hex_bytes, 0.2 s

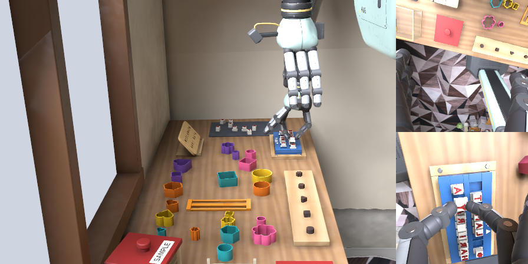R 281 660 1798, -17 97 -15, -98 -16 9, 10, tips 0 -15 145, 23 90 139, 0 12 147, -23 86 141. L 183 317 1126, 0 100 0, -8 0 100, 126, tips 0 76 145, 23 -74 147, 0 -74 147, -23 -74 147. Base. Camera 726, -2 33 94, 100 5 0

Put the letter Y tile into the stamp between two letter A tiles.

7FA7F0838800800800FFF800800800800800800800800800800800800800800800800800800000800800800800800800800800800800800800800800800
